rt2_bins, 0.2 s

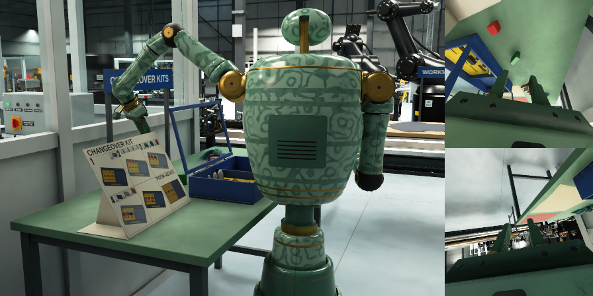R 458 -128 146, 74 20 -64, -25 97 2, 36. L 164 642 243, 37 -28 -89, 61 79 0, 44. Base. Camera -1544 -123 504, 95 25 -17, 25 -97 -1

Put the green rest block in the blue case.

0 128 128 128 128 128 128 172 145 114 112 125 125 113 153 128 128 128
